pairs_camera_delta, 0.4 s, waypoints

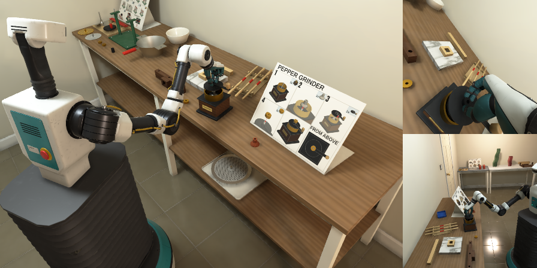R 56 -244 1426, 13 76 64, 46 -62 64, 15, tips 15 31 124, 24 62 126, 6 61 125, -11 43 56, -22 42 51. Base. Camera 909, -7 -76 -65

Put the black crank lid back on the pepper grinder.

position x=+1 y=+13 z=+11 rotation rx=-0.1 ry=+0.0 rz=+0.0 grip=-14 thumb thumb_x=+2 thumb_y=+21 thumb_z=-7 index index_x=-2 index_y=-12 index_z=-5 middle middle_x=-1 middle_y=-9 middle_z=-4 ring ring_x=+0 ring_y=-1 ring_z=+0 little little_x=+1 little_y=+0 little_z=+0 | base forward=+0 left=+0 turn_left=+0.0
